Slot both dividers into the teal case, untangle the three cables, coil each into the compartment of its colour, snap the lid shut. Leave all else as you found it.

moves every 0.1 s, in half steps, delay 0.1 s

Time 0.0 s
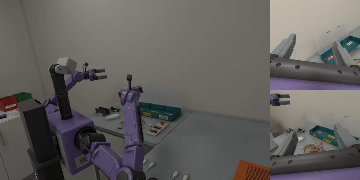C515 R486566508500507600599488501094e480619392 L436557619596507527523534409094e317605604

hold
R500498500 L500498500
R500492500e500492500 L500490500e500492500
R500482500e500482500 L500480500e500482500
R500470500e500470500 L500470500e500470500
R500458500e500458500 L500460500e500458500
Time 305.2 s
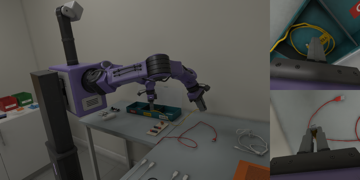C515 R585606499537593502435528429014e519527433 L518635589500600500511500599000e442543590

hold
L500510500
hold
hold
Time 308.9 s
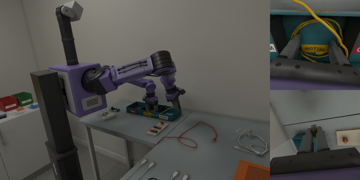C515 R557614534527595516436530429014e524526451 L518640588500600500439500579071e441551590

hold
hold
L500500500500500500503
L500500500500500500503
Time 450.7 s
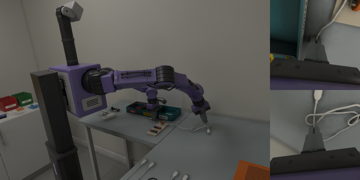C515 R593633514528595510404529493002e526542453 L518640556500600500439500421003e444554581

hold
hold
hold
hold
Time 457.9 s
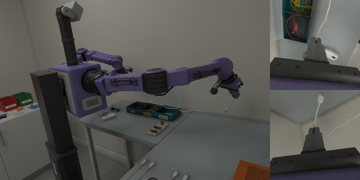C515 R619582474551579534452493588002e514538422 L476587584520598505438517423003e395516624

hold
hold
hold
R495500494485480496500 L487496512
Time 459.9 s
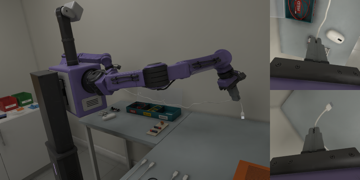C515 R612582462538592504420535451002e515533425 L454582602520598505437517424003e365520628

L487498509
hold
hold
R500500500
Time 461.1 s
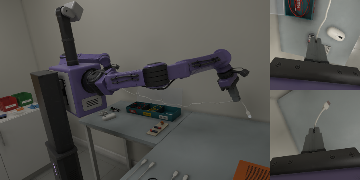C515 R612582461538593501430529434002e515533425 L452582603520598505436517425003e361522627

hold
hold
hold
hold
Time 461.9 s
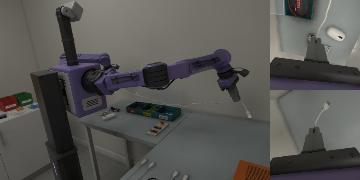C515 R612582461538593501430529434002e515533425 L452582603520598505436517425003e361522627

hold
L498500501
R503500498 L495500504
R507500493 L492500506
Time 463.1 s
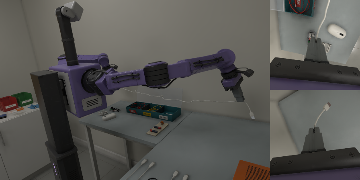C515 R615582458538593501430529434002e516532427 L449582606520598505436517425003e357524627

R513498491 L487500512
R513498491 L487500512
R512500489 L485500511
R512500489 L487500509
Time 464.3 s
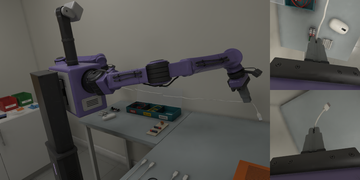C515 R620582453538593501430529434002e518532431 L444582611520598505436517425003e350528625

hold
hold
hold
L498498501
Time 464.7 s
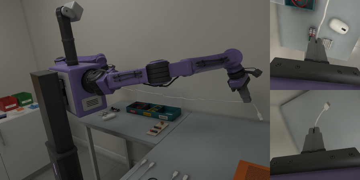C515 R620582453538593501430529434002e518532431 L444582611520598505436517425003e350528625

R505500496 L495498504
R508500494 L492498506
R510500490 L489500508
R512498489 L490500510
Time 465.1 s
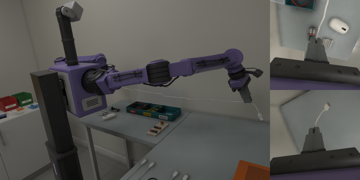C515 R621582453538593501430529434002e519532431 L443582611520598505436517425003e350528625

R512498489 L490500510
R512500489 L490500510
R512500489 L488500511
R512500489 L487500509
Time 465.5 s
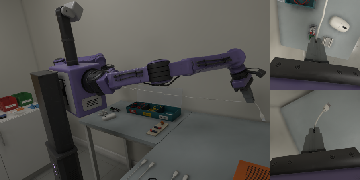C515 R623582451538593501430529434002e520532433 L441582613520598505436517425003e348529625

R512498489 L487500509
L488500511
L488500511
L487500512
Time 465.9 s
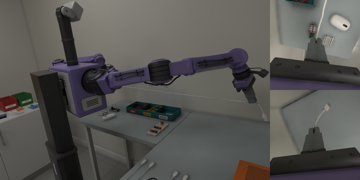C515 R624582450537593501430529434002e521532435 L440582614520598505436517425003e346531624

R500500500 L500500500
hold
hold
hold
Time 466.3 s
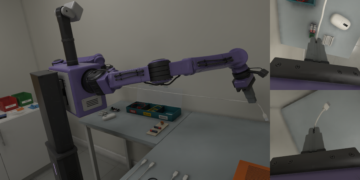C515 R624582450538593501430529434002e521532435 L439582614520598505436517425003e345531624

R500500497500500500500
hold
R499498498
R487486489496502498500 L500494493501502502500
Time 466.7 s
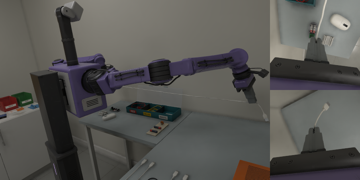C515 R624582450537593501430529434002e521532435 L440582614520598505436517425003e345531624

R470470475494502495500 L500488483501504504500
R447446457490504493500 L498484474499506506500
R426428442487506489500 L496482468499506506500
R411416436485508489500 L498482467499508506500
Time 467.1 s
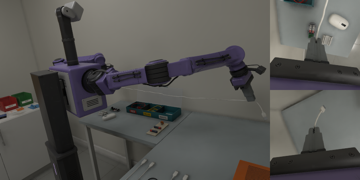C515 R619577446540592497430528434002e517531429 L440580612518598504435516426003e346530624

R405410433483508487500 L500482466499508506500
R400408437483510487500 L501486464499508506500
R395406438485510489500 L503490460497510507500
R390404437486512488500 L504494458497510507500
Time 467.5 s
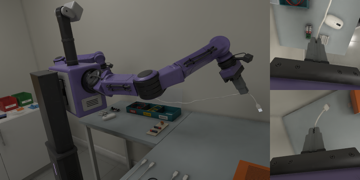C515 R605563436546588488430528434002e507538413 L439578606516599503431513429003e349527625

R385402437487512489500 L506496454499512506500
R381402438487512489500 L508500453499512506500
R378406438487512489500 L508502453499512506500
R377416439487512489500 L508502453499512506500
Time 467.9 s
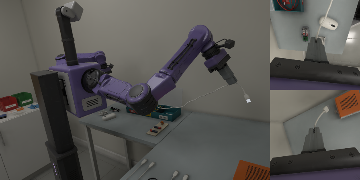C515 R588548427550584480428528436002e499549407 L440577599512599502426511433003e354523625

R377428439489512491500 L508504453499512506500
R378442441491512494500e439504463 L506506451499512506500
R379454442492512496500e424490456 L508508450499512506500
R387464446492510499500e415480455 L509512451499512506500
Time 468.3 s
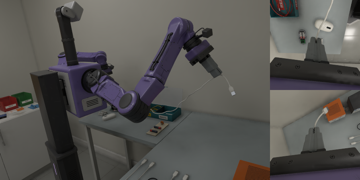C515 R569538418553580472426528439002e491553402 L442578592509600501422508438003e359519626

R400470454492510499500e416474460 L514520451498510504500
R428478468e433480469 L519542444498508504500
R457486482 L525566435498508504500
L532588428500506503500
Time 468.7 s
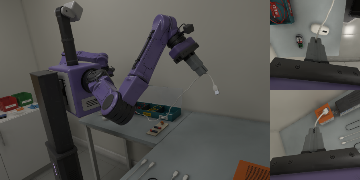C515 R554533411552579467423526441002e479551396 L444582584506600500419505442003e367516626

L536600424500506503500
L538608423500506503500
L536612424500506503500
L534612428
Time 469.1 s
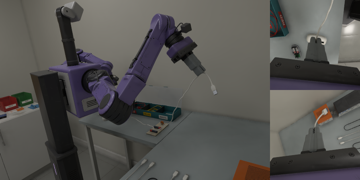C515 R553533410552579467423526442002e477550395 L449597573504600501417504445003e385516626

R498500501 L533612434498504501500
L532612442500502503500
L531610448
L530610453500500503500
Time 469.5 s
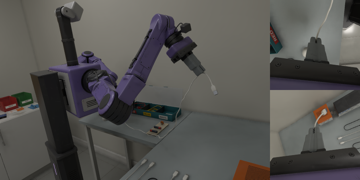C515 R553533410552579467423526442002e477550395 L454614562502600501416502446003e405523623

L530608456500500503500
L524598465
L518584474
L511570485500500500500
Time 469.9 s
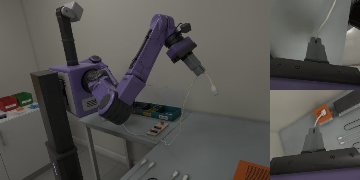C515 R553533410552579467423526442002e477550395 L458631556500600500415500447003e418533618

L507560493
L503544498
hold
hold
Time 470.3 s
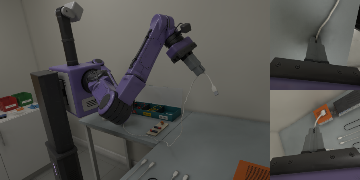C515 R553533410552579467423526442002e477550395 L460640554500600500415500447003e423540615

hold
hold
hold
L500500500500500500522
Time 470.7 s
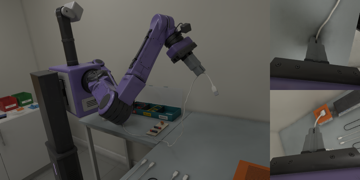C515 R553533410552579467423526442002e477550395 L460640554500600500415500447003e423540615

hold
hold
hold
hold
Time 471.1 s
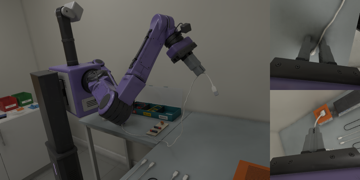C515 R553533410552579467423526442002e477550395 L460640554500600501415500447025e423541615

L498488504e488498511
L494472509499500498504e482488513
L487462519
L479460532
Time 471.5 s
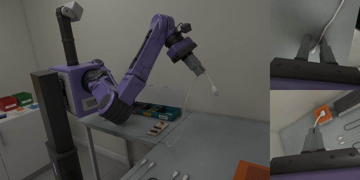C515 R553533410552579467423526442002e477550395 L459638555500600500415500447029e422540616

L472466543498500501500
L470474547
L475482538
hold
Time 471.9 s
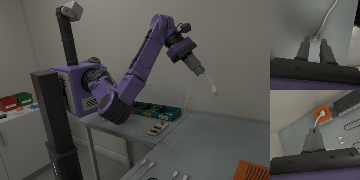C515 R553533410552579467423526442002e476550395 L455633561500600499415500447029e415536620

hold
hold
hold
hold
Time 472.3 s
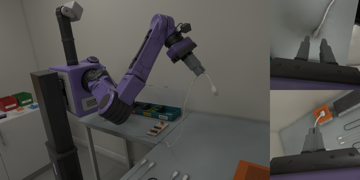C515 R553533410552579467423526442002e476550395 L454632563500600499415499447029e412534622

hold
L502508496500514500500
L504516492502530499500
L506524488502542499500
L506526488502546499500
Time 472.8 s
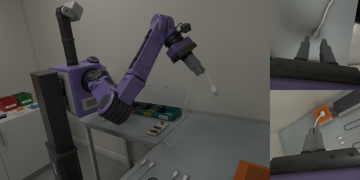C515 R553533410552579467423526442002e476550395 L454633563500600500413500451029e413534621

L506534488500538500500
L503540490500530500500
L503532493
L500520497
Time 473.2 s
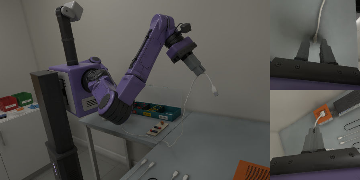C515 R553533410552579467423526442002e476550395 L455638561500600500404500471029e417536619

hold
hold
hold
L500500500500500500472
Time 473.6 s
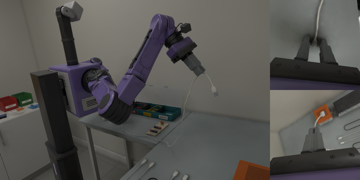C515 R553533410552579467423526442002e476550395 L455640560500600500403500475029e418537618

hold
hold
hold
hold
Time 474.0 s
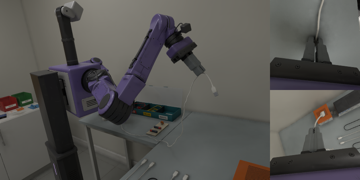C515 R553533410552579467423526442002e476550395 L455640560500600500403500475010e418537618

hold
L503476493500494500500
L505450486498486501500
L511412477498472501500
L514386468500458500500
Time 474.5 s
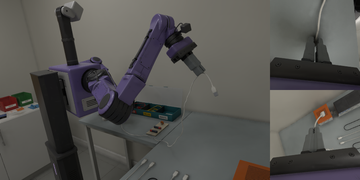C515 R553533410552579466423526442002e476550395 L456636559500600500404500471010e418536618

L515370462500444500500
L515364459500432500500
L515364457500422500500
L519362454498412501500
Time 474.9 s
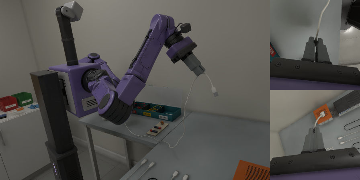C515 R553533410552579466423526442002e476550395 L458617554500600500417500444010e417528618

L518360450498396501500
L520356446498382501500
L519358444500368500500
L517368445501358502500
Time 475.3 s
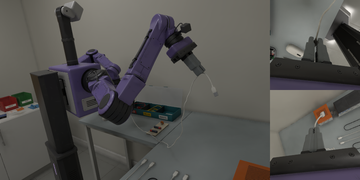C515 R553533410552579466423526442002e476550395 L461595546501600500458500409010e417520615

L512390452498354501500
L506414461498354501500
L500440470498356501500
L495458476498358501500
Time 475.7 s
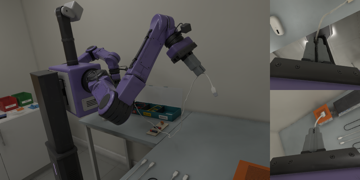C515 R553533410552579467423526442002e476550395 L463578539500600500533500406010e419514611

L493472480500360500500
L491482484500362500500
L491494491500362500500
L491512501498360501500
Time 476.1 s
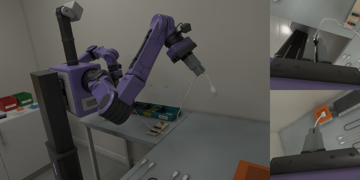C515 R553533410552579467423526442002e476550395 L462574536500600500588500453010e421513609

L486556518498360501500
L479602535498366501500
L480632544501394502500
L486642549501426502500
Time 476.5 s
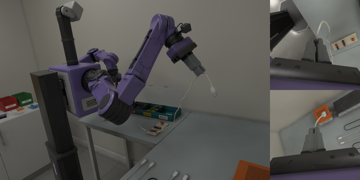C515 R553533410552579467423526442002e476550395 L460583539500600499597500524010e421519612

L499640550500454500500
L512634551500472500500
L518616546500484500500
L521594539
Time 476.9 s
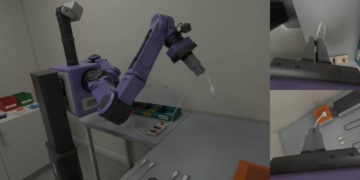C515 R553533410552579467423526442002e476550395 L460604546500600499587501549010e419530617

L514560527
L509532516
hold
L501504502
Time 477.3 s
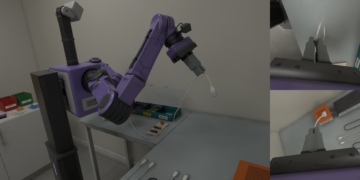C515 R553533410552579467423526442002e476550395 L463614550500600500586501551010e418536618

hold
hold
hold
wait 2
L513500508502488499500
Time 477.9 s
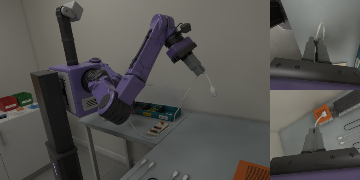C515 R553533410552579467423526442002e476550395 L463614550500600500586500551010e418537618

L529502519502476499500
L548506532502464499500
L561510540500458500500
L568522547499456498500
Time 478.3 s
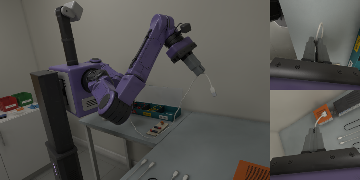C515 R553533410552579467423526442002e476550395 L467615553500600500579500561010e419537618

L568536547499460498500
L554554537500470497500
L539570526
L517582513502494499500
